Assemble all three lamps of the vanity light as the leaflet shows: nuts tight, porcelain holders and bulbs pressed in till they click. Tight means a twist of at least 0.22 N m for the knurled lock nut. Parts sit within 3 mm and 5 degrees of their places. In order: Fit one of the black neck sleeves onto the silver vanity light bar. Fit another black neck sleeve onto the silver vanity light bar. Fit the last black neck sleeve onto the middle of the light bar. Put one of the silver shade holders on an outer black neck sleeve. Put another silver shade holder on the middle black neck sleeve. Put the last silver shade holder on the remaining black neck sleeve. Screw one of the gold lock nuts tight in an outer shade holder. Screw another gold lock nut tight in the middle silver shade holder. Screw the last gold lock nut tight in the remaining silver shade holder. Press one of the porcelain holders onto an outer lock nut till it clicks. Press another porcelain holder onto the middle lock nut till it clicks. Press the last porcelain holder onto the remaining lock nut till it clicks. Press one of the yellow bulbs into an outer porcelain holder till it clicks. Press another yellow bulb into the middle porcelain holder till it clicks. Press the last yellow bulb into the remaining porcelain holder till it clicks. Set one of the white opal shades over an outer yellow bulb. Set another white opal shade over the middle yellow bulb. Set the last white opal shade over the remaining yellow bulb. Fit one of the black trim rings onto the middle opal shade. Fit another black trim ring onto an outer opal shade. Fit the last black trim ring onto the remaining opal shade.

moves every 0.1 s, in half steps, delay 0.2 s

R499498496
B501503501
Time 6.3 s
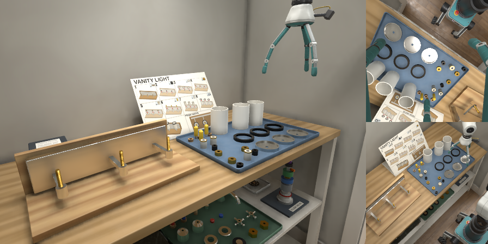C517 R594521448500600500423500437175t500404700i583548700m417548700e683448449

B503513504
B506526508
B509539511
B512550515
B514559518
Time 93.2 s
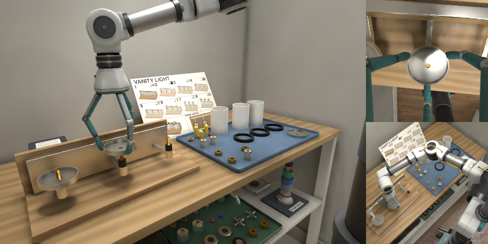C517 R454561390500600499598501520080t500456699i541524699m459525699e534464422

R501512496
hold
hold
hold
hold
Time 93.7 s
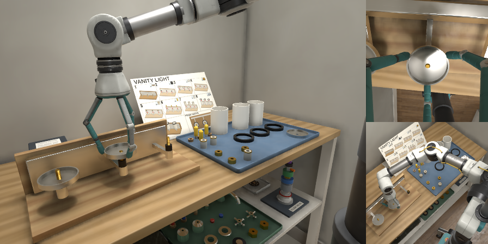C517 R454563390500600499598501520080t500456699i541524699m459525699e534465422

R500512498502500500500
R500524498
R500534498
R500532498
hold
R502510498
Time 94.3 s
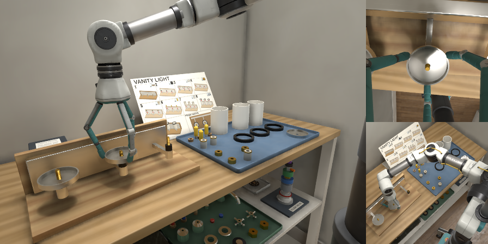C517 R454568390500600500598500520080t500456699i541524699m459525699e533467421

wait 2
Rt500506499i490495499m510496499
R502500498t500501500i500500501m500500501
Rt500499500i501501500m499500500
R502502498t500498500i501501500m499501500
R502500498t500498500i501501500m499501500
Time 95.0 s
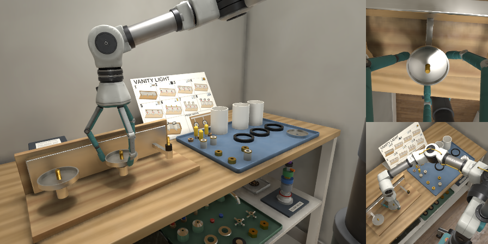C517 R454569390500600500598500520083t500455699i542525700m457525700e533468420

R502494498t500497500i502501500m498501500
R502476498t500490500i507503500m493504500
R506456501500498500500i506502500m494503500e502470512
R526434512500492498500m497501500e523454531
R551422528500488498500e547448549
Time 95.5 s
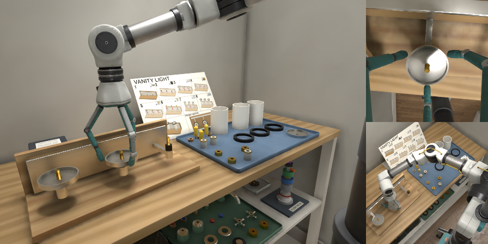C517 R454567390500600500598500520098t500445699i548528700m451529700e533467421

R582424543500484500500
R607434557500484500500t500500501
R624450564500484500500
R631464569500486498500
R634474571500486498500
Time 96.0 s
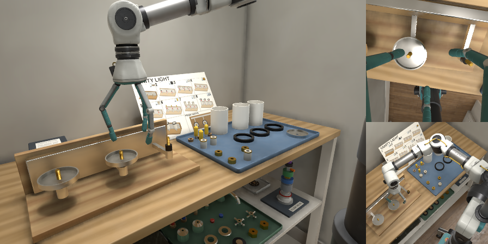C517 R469554399499600500596501529100t500443700i549528700m451528700e548457433

R636482570500488498500
R636488570500488498500
R636492570500488498500e642482537
R636498570500488498500
R636500570500488498500
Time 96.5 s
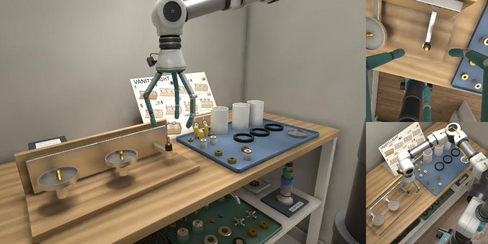C517 R495551413499600500593501537100t500443700i549528700m451528700e575453444

R636504570500488498500
R638506572500488498500
R636508572500488498500
R636510570500488498500
R636512570500490498500e646494475
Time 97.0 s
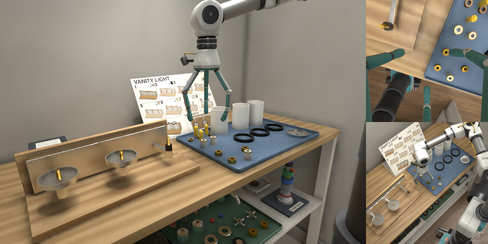C517 R521552427500600500589500545100t500443700i549528700m451528700e604452446

R636514570502490500500
R636516570502490500500
R636518570502488500500
R636520570500488498500
R634520571500488498500
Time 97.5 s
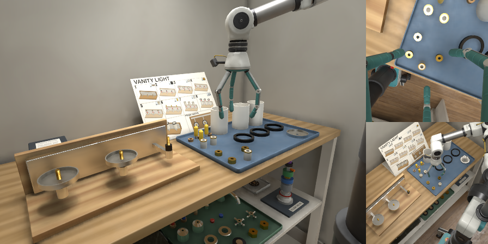C517 R547555442500600500586500551100t500443700i549528700m451528700e631452440

R634522571500490498500
R634522571500490500500
R634526571502490500500
R636528570502488500500
R634530571502488500500
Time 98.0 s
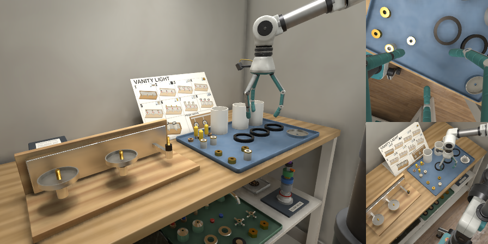C517 R573560456500600500582501557100t500443700i549528700m451528700e651452429

R634532571500488500500
R634534571500488500500
R633538569502486498500
R629542569502486500500
R624548564502484500500
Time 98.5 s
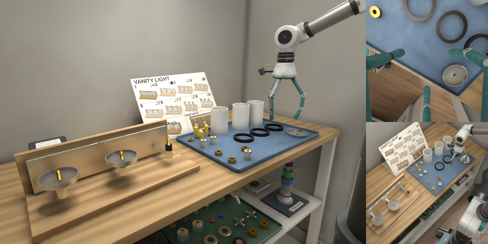C517 R599567470500600499577501564100t500443700i549528700m451528700e661452421

R611552558502484500500
R594554549502484500500
R564554532502488500500
R538548518502490500500
R515532506
